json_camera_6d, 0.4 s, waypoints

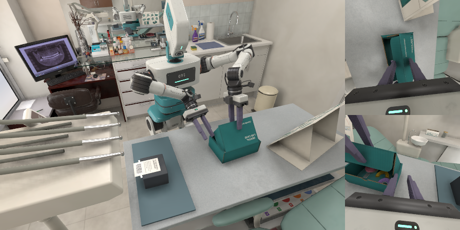R 187 109 944, 43 84 -33, -88 31 -37, 34. L 322 51 929, 14 93 34, 33 28 -90, 47. Base. Camera 742, -4 -82 -58
{"right": {"position": [0.187, 0.109, 0.944], "rotation": [0.210, -0.449, -0.868, -0.877, 0.307, -0.371], "gripper": 0.034}, "left": {"position": [0.322, 0.051, 0.929], "rotation": [0.934, -0.239, 0.266, 0.329, 0.281, -0.901], "gripper": 0.047}, "base": [0.000, 0.000, 0.000]}

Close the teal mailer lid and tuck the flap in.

{"right": {"position": [0.189, 0.120, 0.951], "rotation": [0.217, -0.436, -0.873, -0.874, 0.311, -0.373], "gripper": 0.034}, "left": {"position": [0.318, 0.065, 0.962], "rotation": [0.933, -0.238, 0.269, 0.290, 0.060, -0.955], "gripper": 0.053}, "base": [0.000, 0.000, 0.000]}
